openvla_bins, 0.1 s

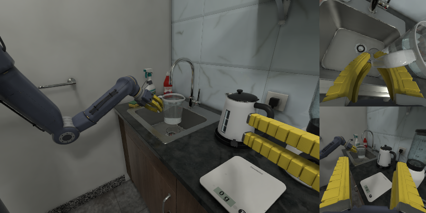R 204 33 220, 1 -32 95, 100 5 1, 110. L 1 13 841, 68 50 54, 67 -15 -72, 8. Camera 572, -3 -92 -39

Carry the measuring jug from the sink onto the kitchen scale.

128 128 128 128 128 128 255 135 132 111 129 136 133 0
